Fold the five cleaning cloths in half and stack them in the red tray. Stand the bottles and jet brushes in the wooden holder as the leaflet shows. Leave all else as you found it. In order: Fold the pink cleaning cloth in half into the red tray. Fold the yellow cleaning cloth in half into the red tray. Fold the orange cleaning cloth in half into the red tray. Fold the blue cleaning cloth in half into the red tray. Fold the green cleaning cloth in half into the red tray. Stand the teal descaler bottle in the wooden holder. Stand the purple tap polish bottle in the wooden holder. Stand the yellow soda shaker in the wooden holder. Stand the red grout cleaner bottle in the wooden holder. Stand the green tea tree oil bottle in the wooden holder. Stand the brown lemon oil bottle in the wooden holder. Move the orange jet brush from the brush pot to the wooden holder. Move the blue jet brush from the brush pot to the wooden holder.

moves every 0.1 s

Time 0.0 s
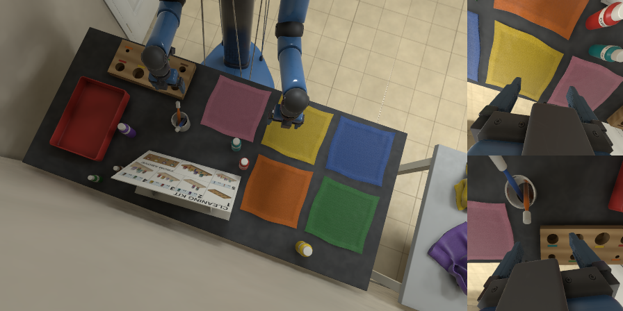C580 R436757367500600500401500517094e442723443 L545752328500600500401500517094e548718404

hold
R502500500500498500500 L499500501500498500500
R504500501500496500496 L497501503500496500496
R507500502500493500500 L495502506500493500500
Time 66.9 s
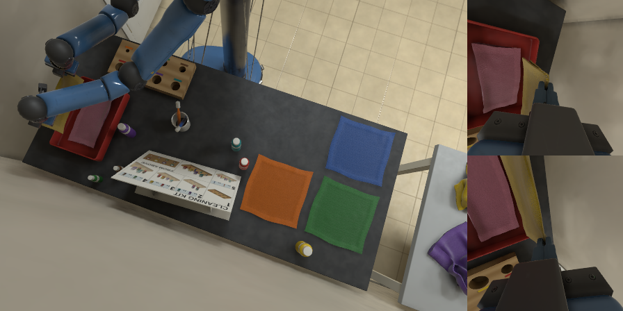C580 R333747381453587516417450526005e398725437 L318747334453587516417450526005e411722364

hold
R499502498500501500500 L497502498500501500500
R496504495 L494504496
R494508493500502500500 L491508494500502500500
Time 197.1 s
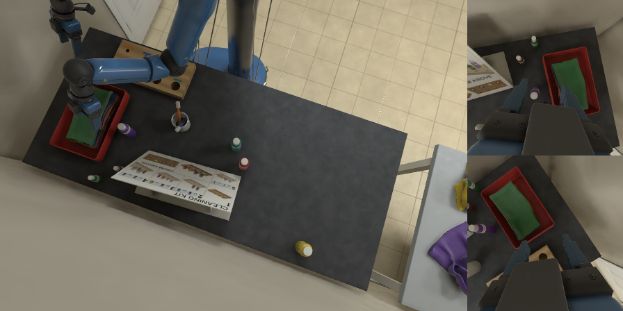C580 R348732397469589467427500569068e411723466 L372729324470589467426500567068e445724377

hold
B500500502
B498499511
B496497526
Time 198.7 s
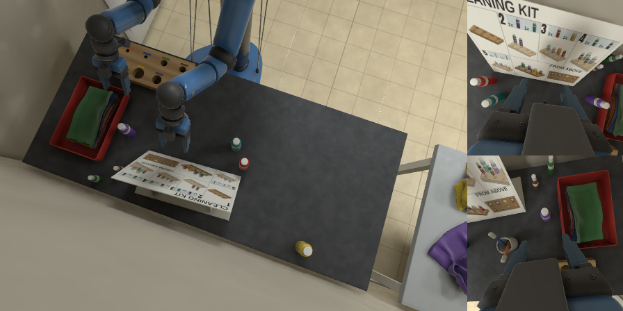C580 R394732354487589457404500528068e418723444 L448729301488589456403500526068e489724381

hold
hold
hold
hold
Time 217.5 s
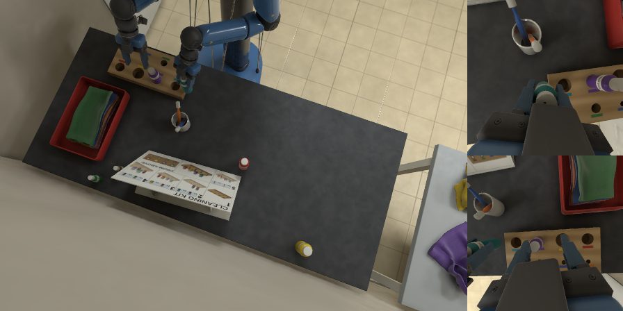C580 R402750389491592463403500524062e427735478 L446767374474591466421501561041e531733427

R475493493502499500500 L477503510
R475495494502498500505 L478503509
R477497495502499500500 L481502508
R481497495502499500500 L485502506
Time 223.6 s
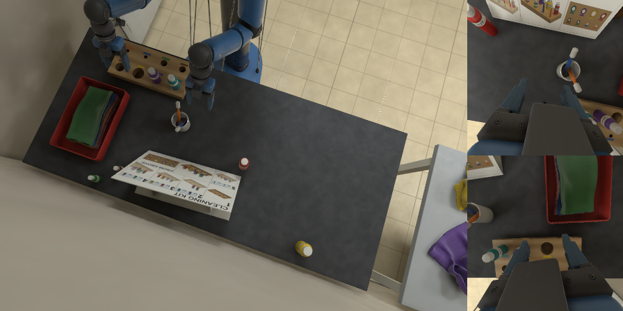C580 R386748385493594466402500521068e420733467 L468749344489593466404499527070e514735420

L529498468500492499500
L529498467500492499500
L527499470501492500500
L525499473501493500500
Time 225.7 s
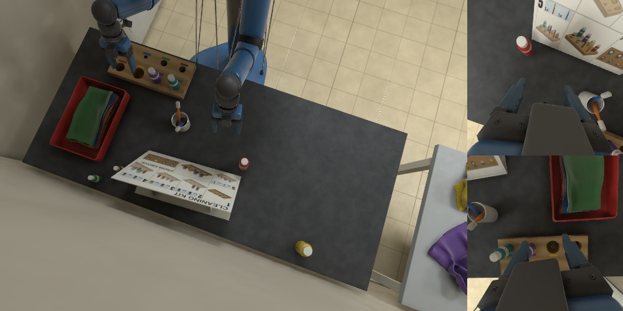C580 R393748384492594466403500523068e427732466 L493748319496594466401500511076e515735404

B488529490
B487532489
B486535488
B486538488
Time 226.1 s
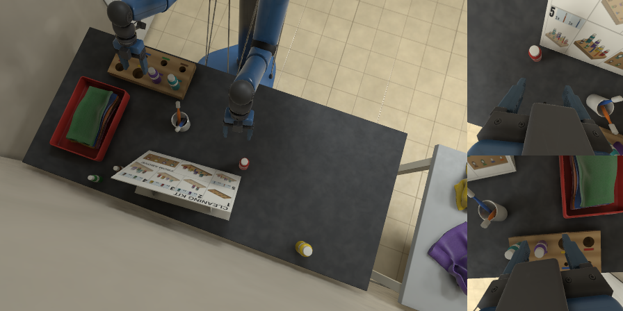C580 R405748382491594467404500526068e442732463 L503748314495594466401500514076e528735398

B485541487
B483544485
B482545485
B482547485
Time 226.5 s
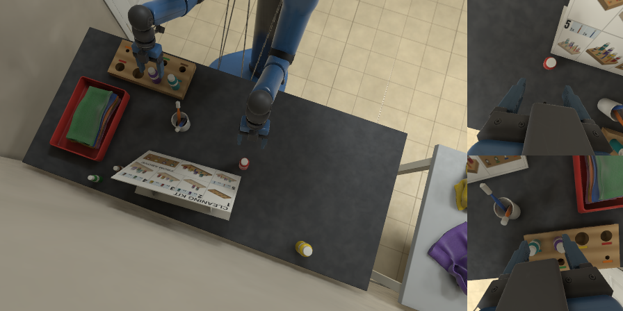C580 R421748378489594467405500531068e461733458 L516748306493594467402500519076e544735390

B482548484
B481548483
B481548484
B482548485
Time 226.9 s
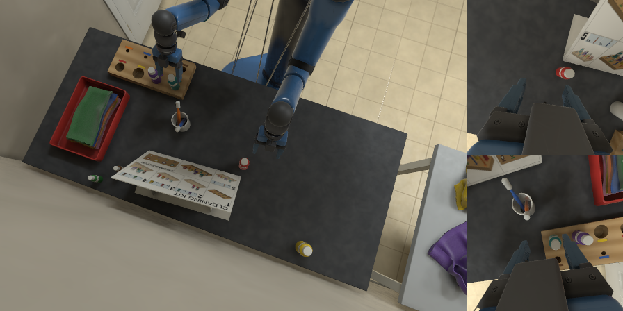C580 R439748374488594468406500535068e482733451 L530748297492594467403500524076e562735379

B482547484
B482546484
B483544485
B484542486
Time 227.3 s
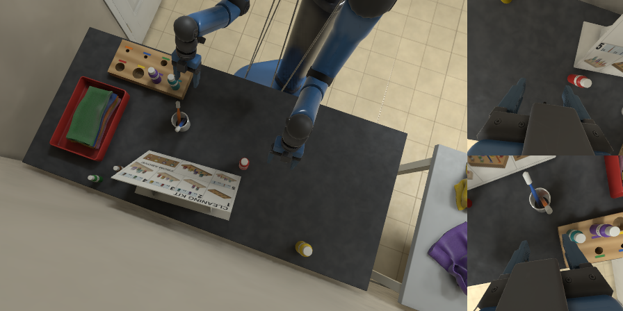C580 R455748369486594468408500540068e502733444 L542748288490594468404500528076e578735368

B485540487
B485537488
B487534489
B488530490
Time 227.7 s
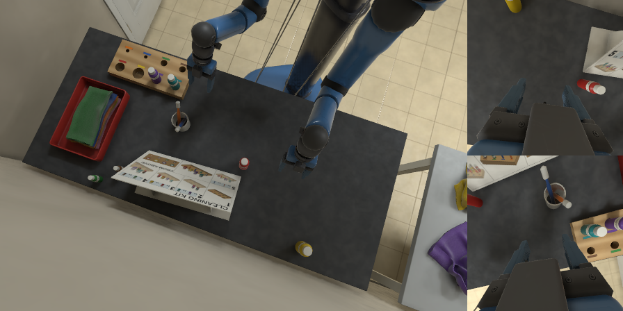C580 R468748364485594469410500543068e519733437 L552748280489594468405500532076e591735358

B490527491
B491523493
B493518494
B494513495
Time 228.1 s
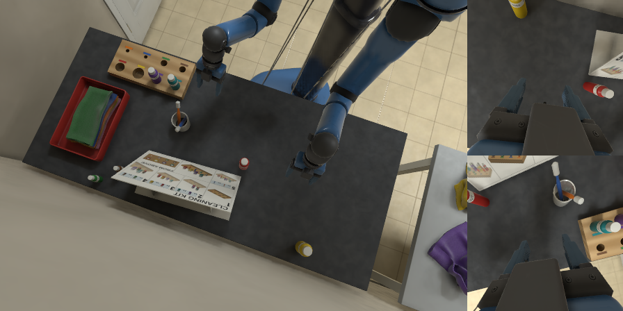C580 R475748361484594469411500545068e528733433 L558748275488594468406499534076e599735352

B496509497
B498505499
hold
hold
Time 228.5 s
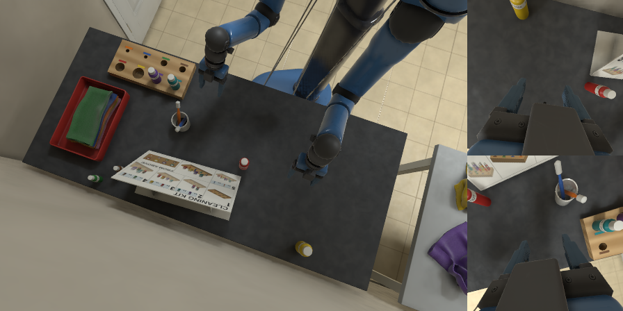C580 R477748361484594469411500546068e531732431 L559748274488594468406500534076e601735351

R503501494500499500500 L500501494
R508501486501498500500 L503502486
R513501477501498500500 L505502477501499500500
R517501470501497499500 L506503471502498500500
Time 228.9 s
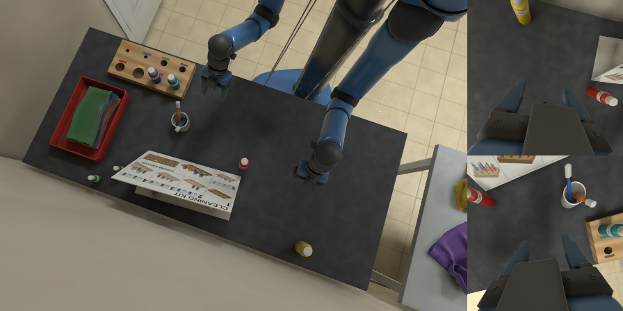C580 R481748353485594470410500543068e530732429 L560749267489594469406499533076e600734347

R520502465501496499500 L507505466
R521503462501495500500 L507506462501499499500
R522504462502495499500 L507505462501498499500
R522503462502495499500 L507505462501498499500
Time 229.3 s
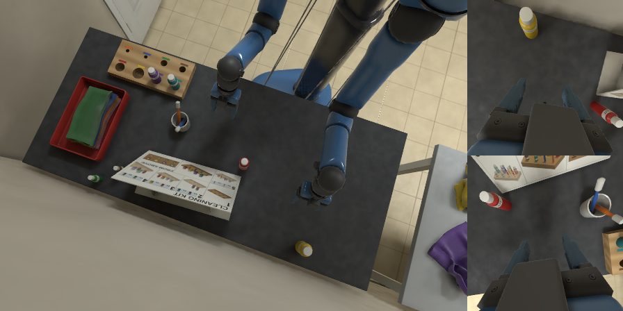C580 R489750338488595472407500537068e529729419 L562751252490595471405500531076e596731335

R522503461501495499500 L507505462502498499500
R522504461501494499500 L507506461
R522504461502494499500 L508507461501498500500
R522505462502494499500 L508507462501498499500
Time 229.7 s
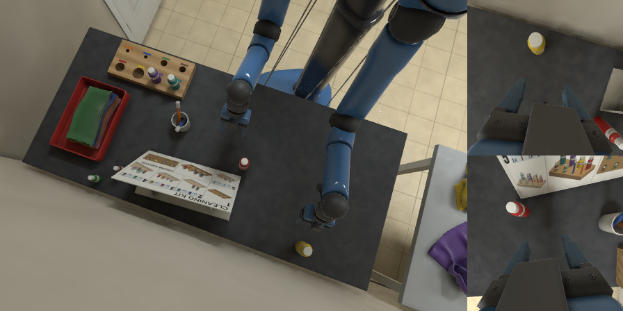C580 R499752318492596474404500528068e529723406 L566755232492596474404500528076e594725321

R522506462501495500500 L507507462501498499500
R521507462501496500500 L506508462501498500500
R520509462500497499500 L506511462
R518514464 L505516464
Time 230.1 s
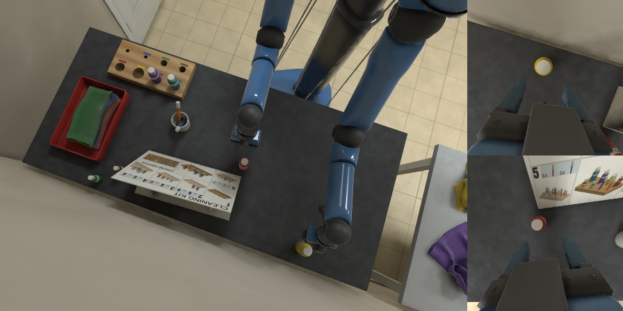C580 R508756301494597475403500523068e531715393 L568759215493597475404500526076e593717307

R510525473 L502527474
R502535484500500500500 L499536484
R498536490 L497536490
R497531493 L497530493
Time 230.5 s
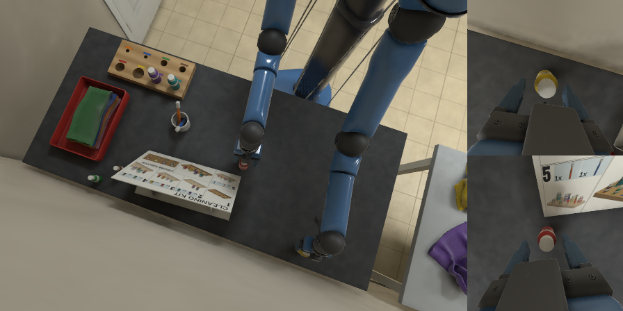C580 R510771293494597476403500523068e531709386 L568774208493597475404500526076e592711300

R497523495 L498522495
R498515497 L499515497500500500500
R499507499 L499507499
hold
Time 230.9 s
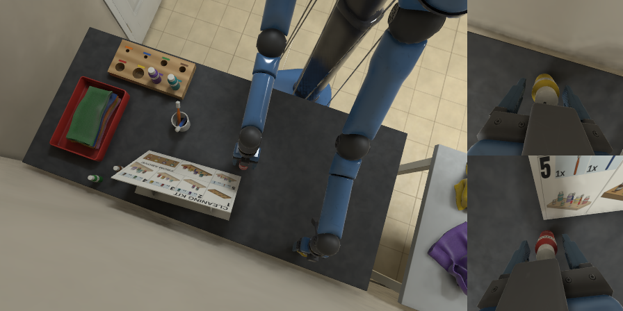C580 R509777292494597475403500523068e530706383 L567780206493597475404500526076e591707297

hold
hold
L500500500
R500500500500500500460 L500500500500500500460
R501500500500500500460 L500500500500500500460
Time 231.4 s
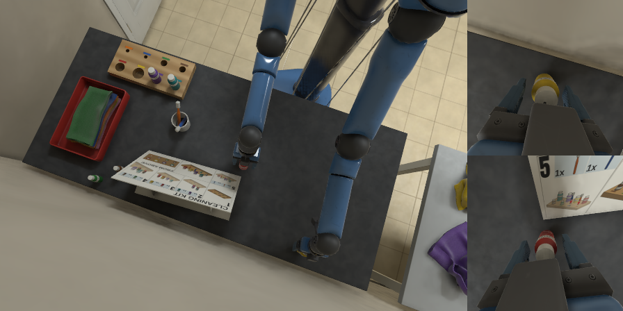C580 R509777292494597475403500523068e530706384 L567780207493597475404500526076e591707297

R501499500500500500460 L500500500500500500460
R500499500
L500499500500500500460
R500500500500500500460 L500499501500500500460
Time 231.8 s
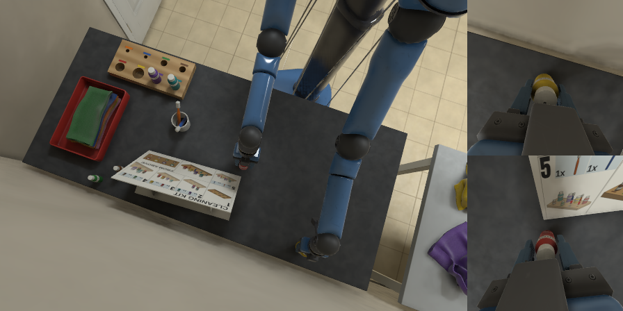C580 R509776292494597475403500523041e530706383 L567780206493597475404500526049e591707297

R500500500500500500460 L501499500500500500490
L500499500500500500490
L500499500500500500490
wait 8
L500498500
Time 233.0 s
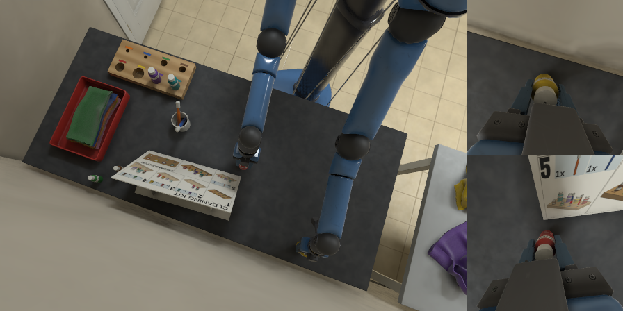C580 R509776292494597475403500523038e530706383 L567780207493597475404500526049e591707297

hold
hold
hold
R500493501 L501493501
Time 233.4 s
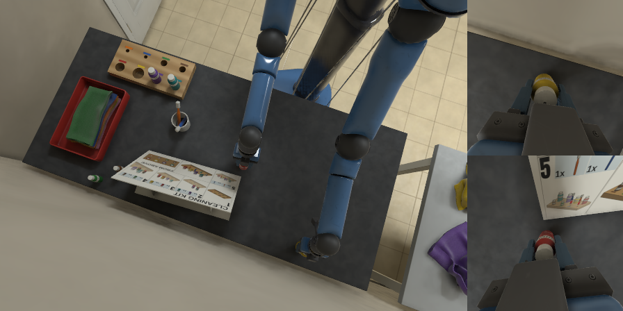C580 R509776292494597475403500523038e530706383 L567779207493597475404500526049e591707297

R500486502 L500486502
R499478503 L499478506
R498473506 L497473511
R495469510 L494470516
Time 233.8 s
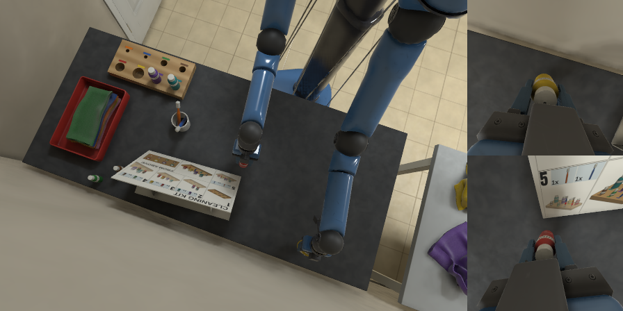C580 R508766294494597475403500523038e530708386 L566770210493597475404500526049e591711301

R493470513 L491471522500501500500
R491473515500503500500 L488474526500505500500
R489477517500506500500 L486478529500509500500
R487480518500507500500 L485483531500510500500
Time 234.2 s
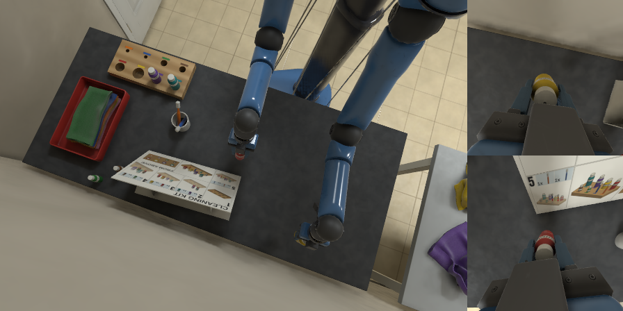C580 R504755301493597475404500528038e530713391 L561759221491596475406500535049e591718309

R487483519500506500500 L485486533500510500500
R487486520500505500500 L483488533500509500500
R486488521500505500500 L482489533500508500500
R485489521500504500500 L480491533500508500500
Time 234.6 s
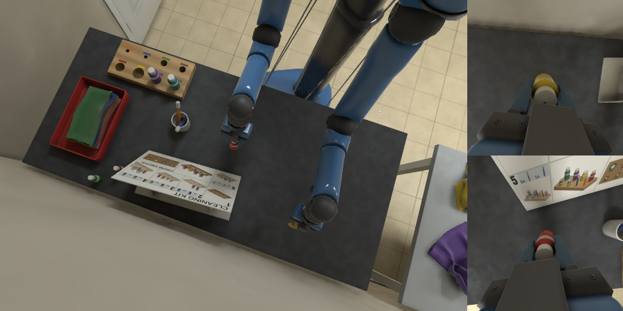C580 R498749310491596475407501536038e528716396 L554754236488596476412500547049e590723319

R483491522500504500500 L479492532501508500500
R483492522500504501500 L479493531501507499500
R483493522500505501500 L478493531500507500500
R482493522500505500500 L477493531500508500500
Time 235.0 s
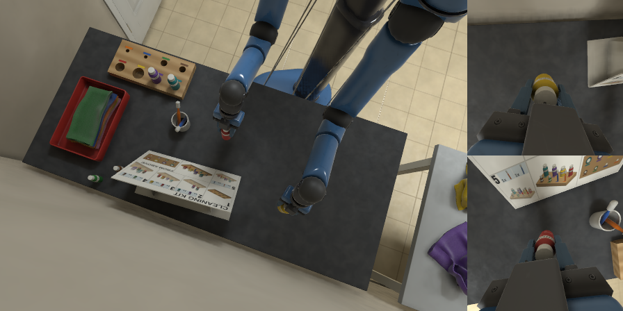C580 R490745320489596476409500542038e526719401 L544751250485597478418500557049e589726326

R481494524501505500500 L476493530500509500500
R481495524501506500500 L475493529500509500500
R481495524500506500500 L475494530500509500500
R481496524500506500500 L475495529500509500500
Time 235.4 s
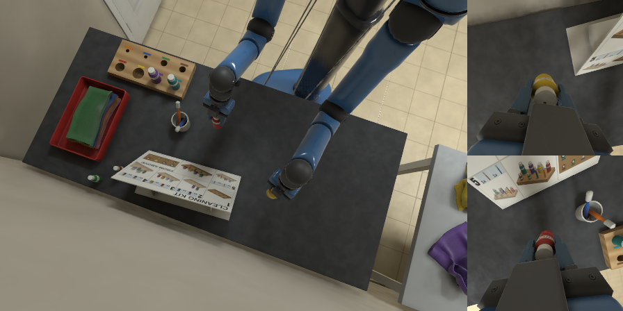C580 R482743331487596477413500550038e524722407 L533748264483597480427501568049e586728332

R481496524500506500500 L475495529501509500500
R480496524500506500500 L475494529501509501500
R480496524500506500500 L474494528500509501500
R480496524500506500500 L474495528500509500500
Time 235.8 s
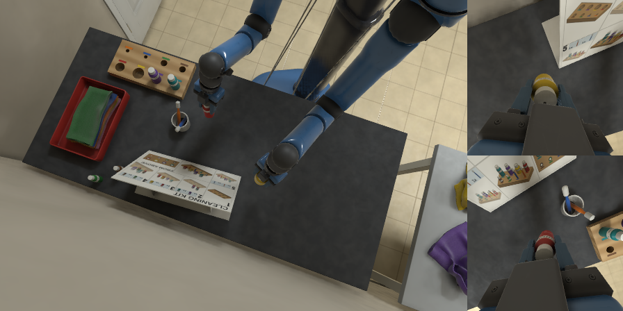C580 R473742342485596478419500558038e521724412 L522746277480597483437501577049e583729336

R480497524500506500500 L474495528500509500500
R480497525500505500500 L474495528500509500500
R480497524500505500500 L474495527500509500500
R481497522500505501500 L476496525500508500500
